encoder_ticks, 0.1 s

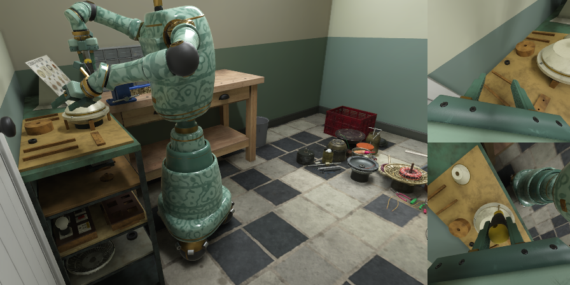R joints 127 35 -105 118 143 -100 34, 393 -125 1075, -1 -3 -100, -97 25 1, 32. L joints 79 70 -89 125 39 -30 -150, 525 192 994, 71 -53 -47, -71 -58 -41, 56. Torso joints 312. Base. Camera 487 1223 1237, -42 -80 -42, -87 49 -5
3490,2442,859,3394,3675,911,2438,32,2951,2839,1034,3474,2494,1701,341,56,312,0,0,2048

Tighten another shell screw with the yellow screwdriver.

3434,2453,927,3401,3671,847,2165,0,2952,2840,1034,3475,2495,1701,341,56,312,0,0,2048
